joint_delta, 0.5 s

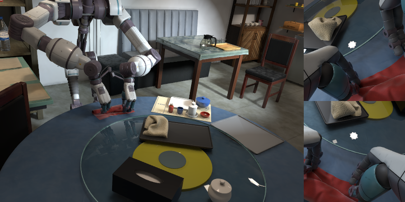R joints 106 38 -107 89 78 -54 58, 747 -114 67, -40 14 -91, 92 6 -39, 3, tips 21 46 153, 30 69 154, 6 69 155. L joints 66 27 -57 94 32 -80 58, 738 28 28, -20 -11 -97, -98 -5 21, 0, tips 21 -50 152, 30 -65 154, 6 -64 154. Torso joints 483. Base. Camera 2048 -608 794, -76 48 -43, 49 86 9

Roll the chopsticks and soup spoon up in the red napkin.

R500500500500500500500501t500500500i500500500m500500500 L495499499495495507500500t502483495i499513496m501504498 B500500500
